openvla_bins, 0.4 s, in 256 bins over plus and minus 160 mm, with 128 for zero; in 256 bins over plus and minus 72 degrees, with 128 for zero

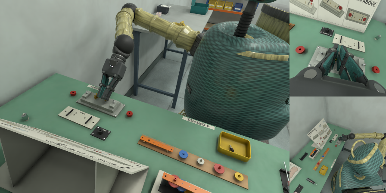R -167 -6 686, -34 93 -14, -92 -30 27, 7. Camera 1329, 6 -76 -64

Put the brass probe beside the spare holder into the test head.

128 132 131 128 128 128 1
